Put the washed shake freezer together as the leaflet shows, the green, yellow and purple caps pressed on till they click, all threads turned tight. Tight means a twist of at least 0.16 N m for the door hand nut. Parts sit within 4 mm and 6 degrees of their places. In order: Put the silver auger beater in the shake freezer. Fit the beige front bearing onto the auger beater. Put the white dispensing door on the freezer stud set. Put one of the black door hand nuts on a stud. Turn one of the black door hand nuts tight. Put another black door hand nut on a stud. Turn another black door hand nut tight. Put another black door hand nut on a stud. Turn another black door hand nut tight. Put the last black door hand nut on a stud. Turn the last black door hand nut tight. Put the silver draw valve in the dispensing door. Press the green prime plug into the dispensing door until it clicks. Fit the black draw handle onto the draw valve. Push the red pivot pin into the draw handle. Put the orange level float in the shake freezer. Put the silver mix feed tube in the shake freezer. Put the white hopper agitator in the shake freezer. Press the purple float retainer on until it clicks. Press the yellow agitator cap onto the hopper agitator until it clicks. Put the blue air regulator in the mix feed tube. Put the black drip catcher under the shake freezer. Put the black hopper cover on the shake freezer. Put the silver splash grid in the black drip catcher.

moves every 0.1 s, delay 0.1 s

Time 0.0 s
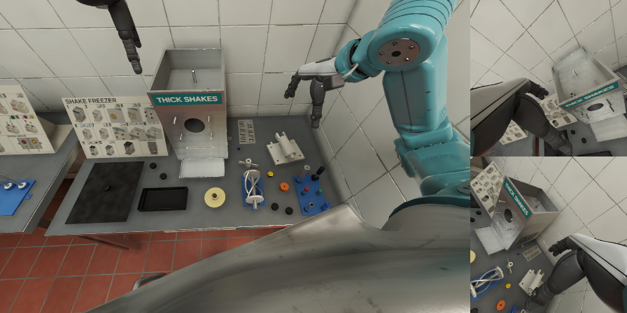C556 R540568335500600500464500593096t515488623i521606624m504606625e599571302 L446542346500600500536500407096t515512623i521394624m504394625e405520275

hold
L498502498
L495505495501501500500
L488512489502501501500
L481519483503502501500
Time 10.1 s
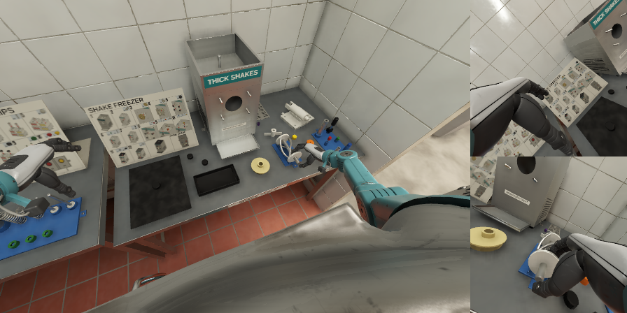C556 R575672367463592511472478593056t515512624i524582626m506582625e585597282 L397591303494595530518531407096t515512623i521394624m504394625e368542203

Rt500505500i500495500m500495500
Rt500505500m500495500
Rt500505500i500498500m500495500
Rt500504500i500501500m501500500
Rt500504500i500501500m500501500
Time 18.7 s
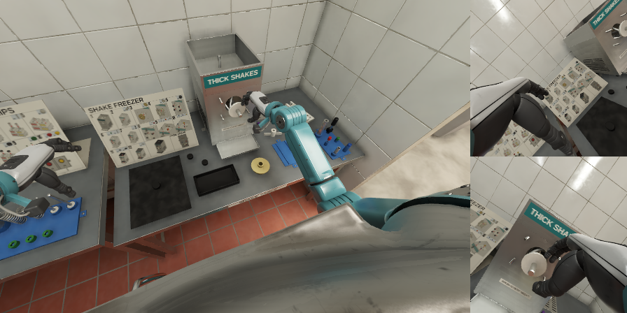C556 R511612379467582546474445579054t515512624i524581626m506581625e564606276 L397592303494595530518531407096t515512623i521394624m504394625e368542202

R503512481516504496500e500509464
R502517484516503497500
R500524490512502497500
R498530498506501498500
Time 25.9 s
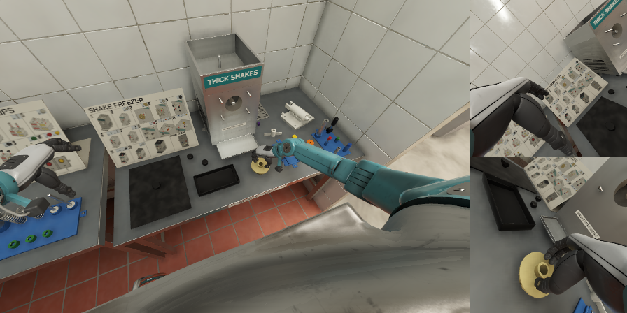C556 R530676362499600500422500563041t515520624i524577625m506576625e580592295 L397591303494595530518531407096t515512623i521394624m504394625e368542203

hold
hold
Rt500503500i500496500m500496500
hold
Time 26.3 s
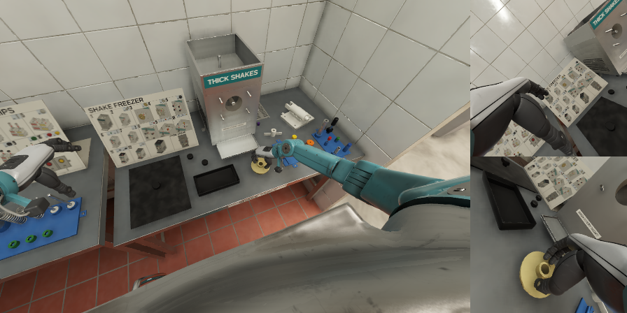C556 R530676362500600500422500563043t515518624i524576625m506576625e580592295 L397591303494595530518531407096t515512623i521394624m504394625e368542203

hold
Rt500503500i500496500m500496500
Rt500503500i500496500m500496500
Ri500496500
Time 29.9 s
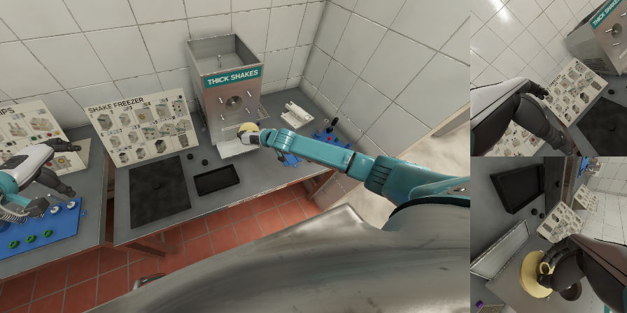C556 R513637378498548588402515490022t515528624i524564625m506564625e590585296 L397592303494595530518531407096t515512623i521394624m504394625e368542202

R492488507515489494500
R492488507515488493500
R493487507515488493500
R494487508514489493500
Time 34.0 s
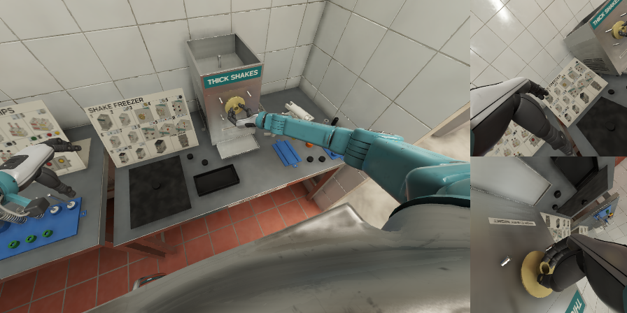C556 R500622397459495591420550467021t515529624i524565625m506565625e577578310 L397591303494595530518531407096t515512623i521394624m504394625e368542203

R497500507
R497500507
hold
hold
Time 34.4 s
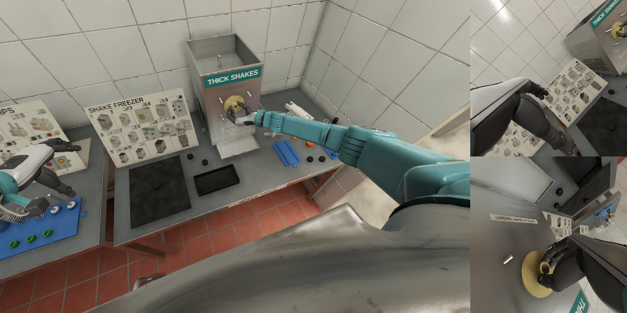C556 R499622400459495591420550467021t514528624i524565625m506565625e574578312 L397591303494595530518531407096t515512623i521394624m504394625e368542203

R500500500500500499500t503519494i497489497m500490496
hold
hold
Rt502514496i499492498m500492497
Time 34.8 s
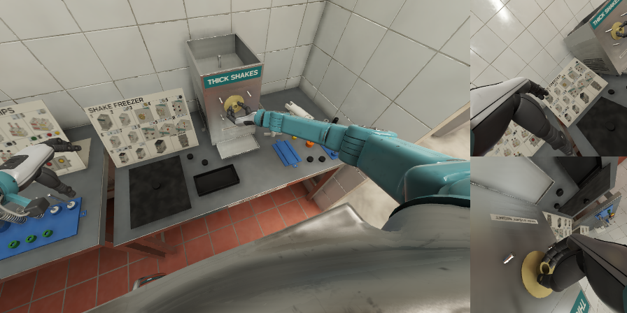C556 R499622400459495591420550467022t515528624i524565625m506565625e575578312 L397591303494595530518531407096t515512623i521394624m504394625e368542203

Rt501505499i500497499m500497499
Rt500499500i500501500m500501500
Rt500499500m500502500
Rt500499500i500502500m500502500
Rt500498500i500502500m500502500
Rt500495500i500506500m500506500
Rt500494500i500506500m500507500
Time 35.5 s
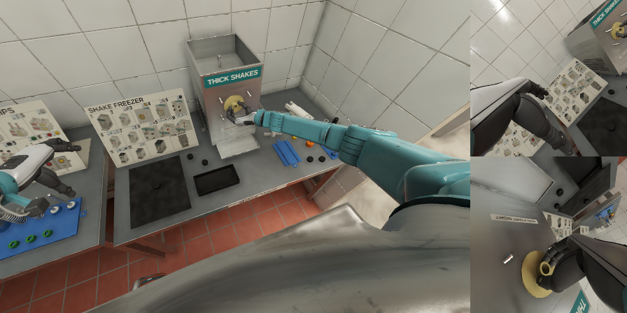C556 R499622400459495591420550467029t515524624i524569625m506568625e575578312 L397592303494595530518531407096t515512623i521394624m504394625e368542203

Rt500496500m500505500
hold
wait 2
R501500499m501500500
R502500495
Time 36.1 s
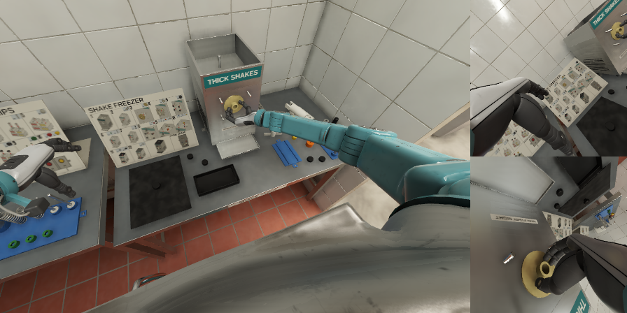C556 R499622400459495591420550467038t514521624i524573625m506573625e575578312 L397592303494595530518531407096t515512623i521394624m504394625e368542202

R505500489
R509499478498501502500
R512497470496503504500
R511494472492506507500
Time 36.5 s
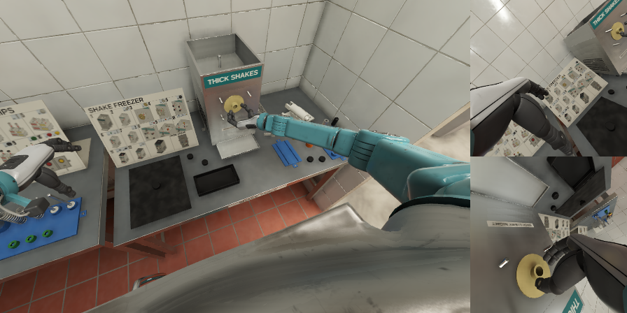C556 R502621391461497592418547467038t514520624i524573625m507573625e584579306 L397592303494595530518531407096t515512623i521394624m504394625e368542202

R508491480489509509500
R506490486488510511500
R506490488487510511500
R506489489487510511500
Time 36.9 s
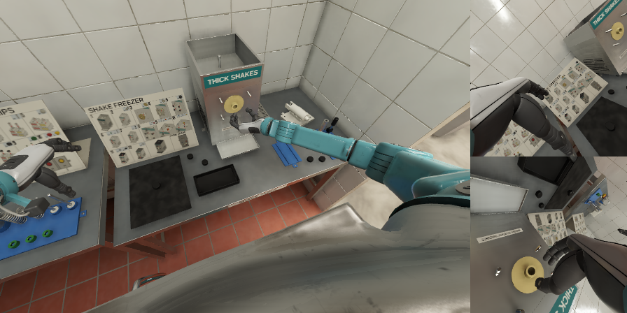C556 R506618384474509596408529473038t514520624i524573625m507573625e591582300 L397592303494595530518531407096t515512623i521394624m504394625e368542202

R506489489487510511500
R506490489487510511500
R505489489488511511500
R505489489488511511500
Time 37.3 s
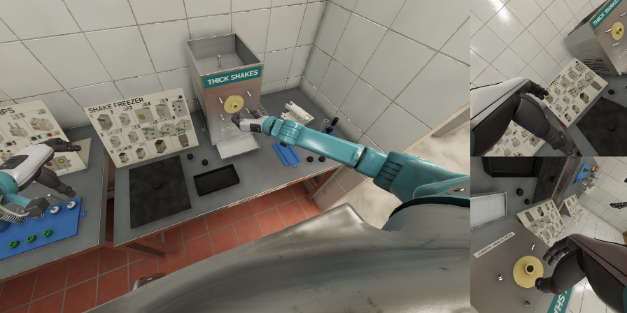C556 R509613379486525596402509484038t514520624i524573625m507573625e594584294 L397592303494595530518531407096t515512623i521394624m504394625e368542202

R506490489487510511500e501511484
R506490490487510511500e500510485
R506489490487510511500
R506489490488510511500
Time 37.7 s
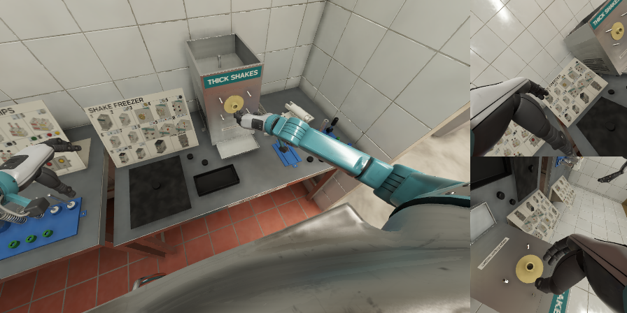C556 R512609374496544590401489501038t514520624i524573625m507573625e595588288 L397592303494595530518531407096t515512623i521394624m504394625e368542203

R506490489488510511500
R506490490487511510500
R507489490487511510500
R506489490487510511500
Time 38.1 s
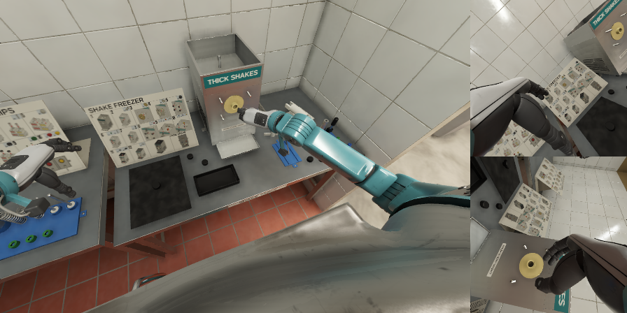C556 R515606370501558581404477517038t514520624i524573625m507573625e594592284 L397592303494595530518531407096t515512623i521394624m504394625e368542203

R507490490487510511500
R507490491487510511500
R507490490487510511500
R507490490487511510500
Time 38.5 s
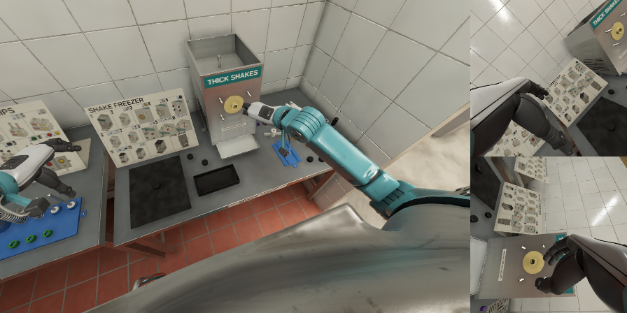C556 R518602364501575566414467539038t514520624i524573625m507573625e592594281 L397592303494595530518531407096t515512623i521394624m504394625e368542203

R507490491487511510500
R507490491487510511500
R507490490487510511500
R508490490488510510500
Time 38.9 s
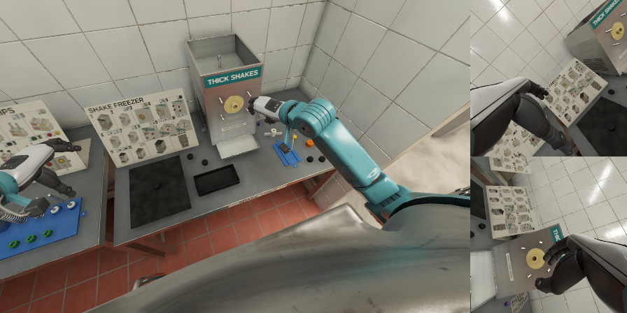C556 R521598360497585553425463556038t514520624i524573625m507573625e590596279 L397592303494595530518531407096t515512623i521394624m504394625e368542203

R508490491487510510500
R508490491487510511500
R507490491487510511500
R507492492488510509500
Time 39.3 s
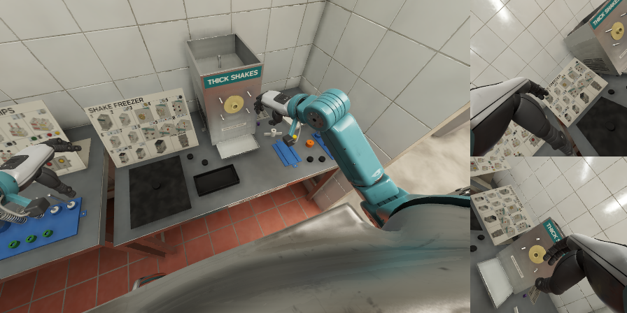C556 R524594356490593536441465572038t514520624i524573625m507573625e587597279 L397592303494595530518531407096t515512623i521394624m504394625e368542203

R506493493490508508500
R504495495493506506500
R503497497496504503500
R502498499498502501500
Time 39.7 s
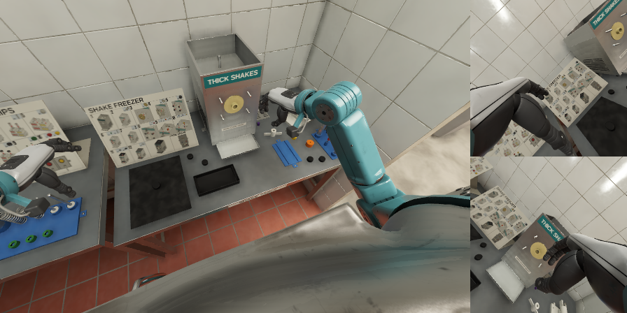C556 R526592353485595527451469581038t514520624i524573625m507573625e586598280 L397592303494595530518531407096t515512623i521394624m504394625e368542203

hold
R500500500
hold
B500499500
B503494500
B509485500
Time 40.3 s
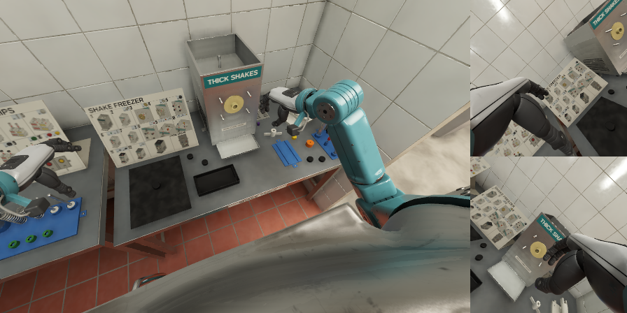C556 R526592353485595527451469582038t514520624i524573625m507573625e586598281 L398592303494595531518531407096t515512623i521394624m504394625e369542203

B516475500
B521465500
B525457500
B529452500
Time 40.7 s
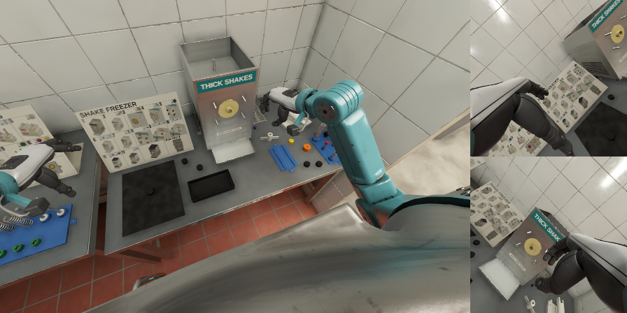C556 R526592353485595527451469582038t514520624i524573625m507573625e588598282 L398592303494595531518531407096t515512623i521394624m504394625e370542205

B532449500
B532447500
B532447500
B530449500
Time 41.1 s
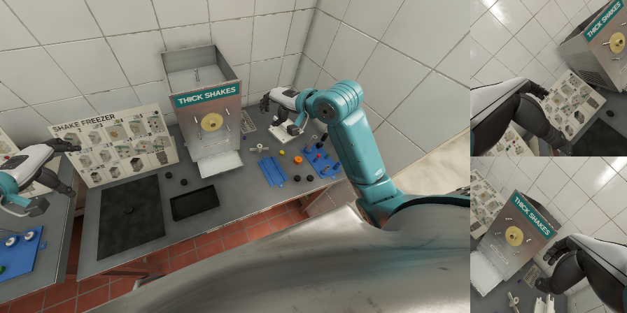C556 R526592353485595526451469582038t514520624i524573625m507573625e588598282 L398592303494595530518531407096t515512623i521394624m504394625e370542205

B527454500
B523461500
B519470500
B513479500
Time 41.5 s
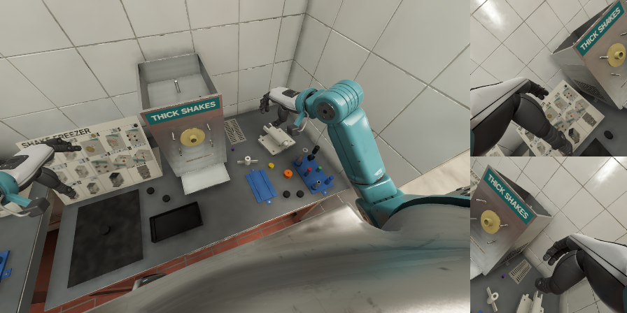C556 R526592353484595526451469582038t514520624i524573625m507573625e586598281 L397592303494595530518531407096t515512623i521394624m504394625e369542203

B506489500
hold
hold
hold
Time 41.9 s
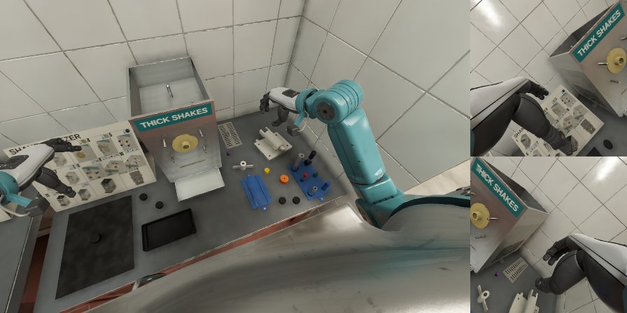C556 R526592353484595526451469582038t514520624i524573625m507573625e585598280 L397592303494595530518531407096t515512623i521394624m504394625e368542203

hold
hold
hold
hold
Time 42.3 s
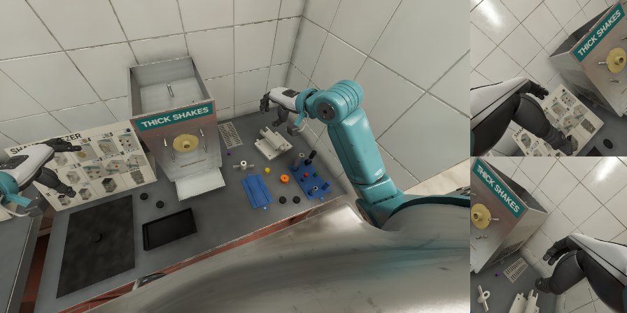C556 R526592353485595527451469582038t514520624i524573625m507573625e586598280 L397592303494595530518531407096t515512623i521394624m504394625e368542203

hold
hold
hold
R500504500e503502501 L500504500e500506500
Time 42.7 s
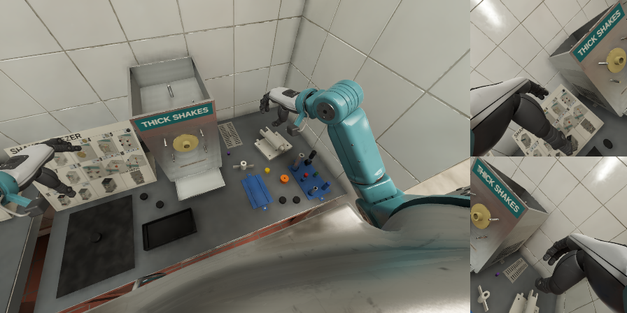C556 R526592353485595527451469582038t514520624i524573625m507573625e586598280 L397592303494595530518531407096t515512623i521394624m504394625e368542202

R500511500e506507502 L500511500e500515499
R500518500e507514503 L500518500e500524499
R500523501e507518502 L500523501e500528500
R500528501e507519499 L500528501e500529500
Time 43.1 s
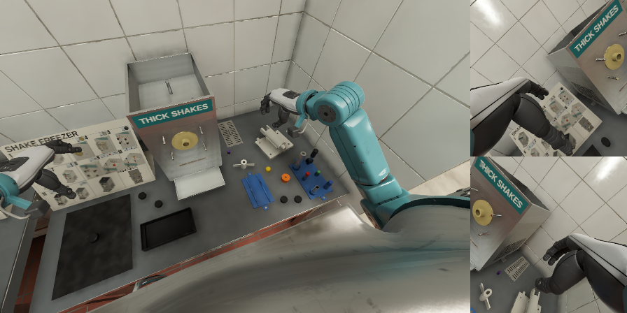C556 R527593352485595527451469582038t514520624i524573625m507573625e589596279 L398592302494595530518531407096t515512623i521394624m504394625e369545201

R499526500e506519500 L500526500e500526500
R500523500e505519502 L500523500e499524500
R500523500e504520502 L500523500e499524500
R500522500e504520502 L500522500e499524501
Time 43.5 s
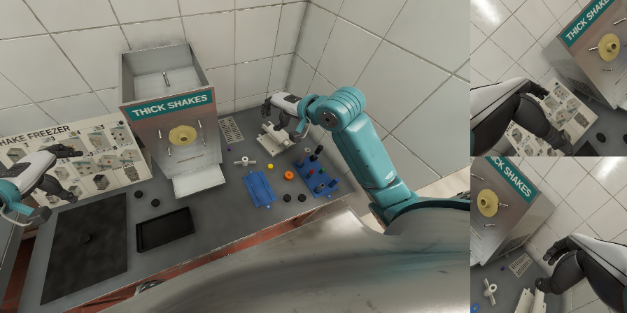C556 R527594349485595527451469582038t514520624i524573625m507573625e592595277 L399594299494595530518531407096t515512623i521394624m504394625e369546199

R500522500e504519503 L500522500e499523501
R500521500e504519503 L500521500e499523501
R500521500e504519503 L500521500e499523500
R500521500e505518503 L500521500e499522500
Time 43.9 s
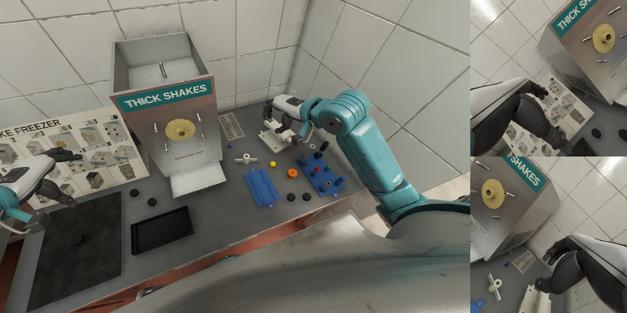C556 R529594347485595527451469582038t514520624i524573625m507573625e595594275 L400593297494595530518531407096t515512623i521394624m504394625e370546196

R500519500e505517504 L500519500e499521500
R500512500e505514507 L500512500e499517500
R500504499e504506506 L500505499e499510499
hold
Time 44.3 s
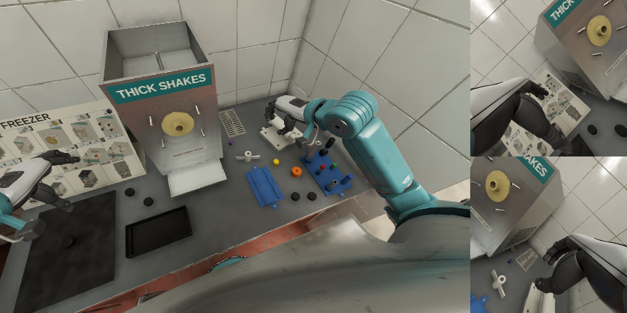C556 R529591344484595527451469582038t514520624i524573625m507573625e598592275 L401591294494595530519531407096t515512623i521394624m504394625e370546193

hold
hold
hold
R501503502499502500500t501497500i500503500m500503500
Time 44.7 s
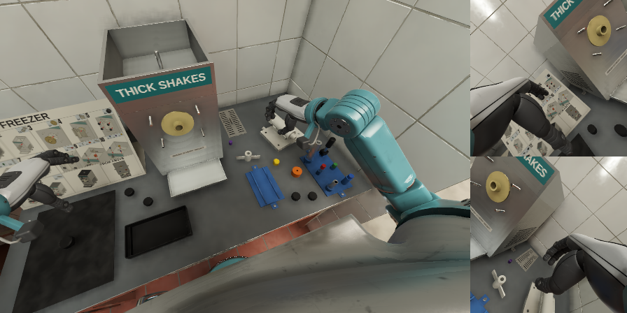C556 R529591344485595527451469582038t514520624i524573625m507573625e598592275 L401591294494595530518531407096t515512623i521394624m504394625e370546193

R503504505499504500500t501491500i500509500m500509500 L500500500
R505506509498508500500t501486500i500514500m500514500
R506508513498513501500t500483500i500517500m500517500
R507510516497516501500t500484500i500515500m500515500
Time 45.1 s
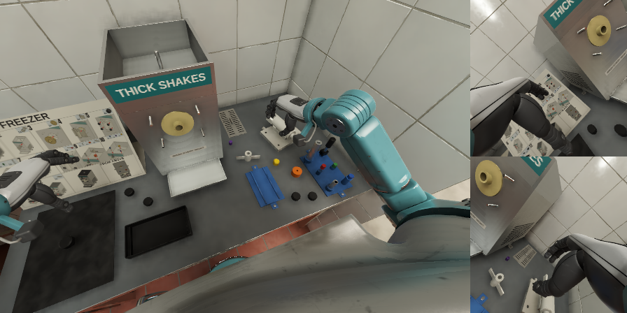C556 R531594348487596526462471588064t515508624i524587625m507587625e595594276 L401591294494595530518531407096t515512623i521394624m504394625e370546194

R509512518496518501500
R510512520496519501500
R510513520496519501500
R510513519496519500500
